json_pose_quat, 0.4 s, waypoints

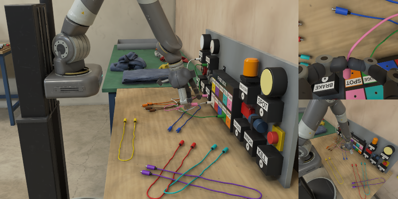R 545 -25 122, 32 -2 -95, 30 95 9, 0, tips 0 -14 158, 30 98 176, 0 9 159, -30 96 176. Base. Camera 294 -1254 573, 6 95 -32, 100 -7 -1
{"arm": {"position": [0.545, -0.025, 0.122], "rotation": [0.163, 0.160, 0.973, 0.018], "gripper": 0.000, "thumb": [0.000, -0.014, 0.158], "index": [0.030, 0.098, 0.176], "middle": [0.000, 0.009, 0.159], "ring": [-0.030, 0.096, 0.176]}, "base": [0.000, 0.000, 0.000]}

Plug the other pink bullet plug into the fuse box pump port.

{"arm": {"position": [0.627, -0.052, 0.115], "rotation": [0.153, -0.059, 0.985, 0.061], "thumb": [0.000, -0.004, 0.152], "index": [0.030, 0.097, 0.176], "middle": [0.000, -0.006, 0.151]}}
